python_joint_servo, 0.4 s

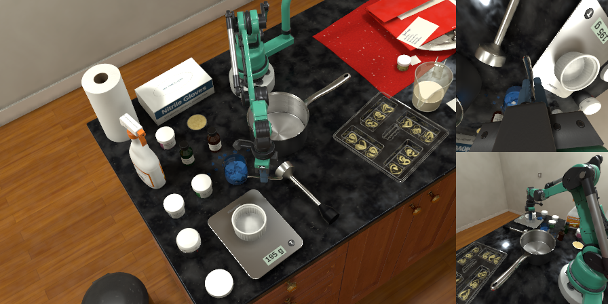R joints 27 37 114 -2 84 -77, 374 -198 105, 8 -7 -99, 76 -65 11, 6. Camera 1038 -574 1314, -53 23 -82, 52 85 -10
arm.servo_j([0.474, 0.653, 1.981, -0.030, 1.468, -1.336])
arm.gripper.move(0.006)

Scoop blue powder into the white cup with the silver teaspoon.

arm.servo_j([0.480, 0.848, 1.850, 0.080, 1.312, -1.544])
arm.gripper.move(0.000)
